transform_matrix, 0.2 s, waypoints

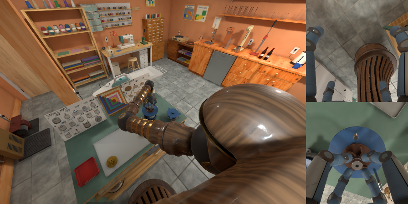R 702 -447 975, 0 0 -100, 97 -25 0, 39, tips 0 -29 179, 29 0 179, 0 29 179, -29 0 179. L 50 563 866, 0 0 -100, 97 23 0, 195, tips 0 110 179, 110 0 179, 0 -110 179, -110 0 179. Base. Head -36 46. Camera 99 -46 1791, 56 -41 -72, -59 -81 0
right matrix: 0.246 0.969 -0.002 0.702 0.969 -0.246 0.002 -0.447 0.002 -0.002 -1.000 0.975; gripper: 0.039; thumb: 0.000 -0.029 0.179; index: 0.029 0.000 0.179; middle: 0.000 0.029 0.179; ring: -0.029 0.000 0.179
left matrix: -0.226 0.974 0.003 0.050 0.974 0.226 0.003 0.563 0.002 0.003 -1.000 0.866; gripper: 0.195; thumb: 0.000 0.110 0.179; index: 0.110 0.000 0.179; middle: 0.000 -0.110 0.179; ring: -0.110 0.000 0.179
base: 0.000 0.000 0.000
head: -0.629 0.800

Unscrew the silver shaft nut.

right matrix: 0.632 0.775 -0.002 0.702 0.775 -0.632 0.002 -0.448 0.001 -0.003 -1.000 0.976; index: 0.029 0.000 0.178
left matrix: -0.220 0.976 -0.003 0.050 0.976 0.220 -0.002 0.563 -0.001 -0.004 -1.000 0.866
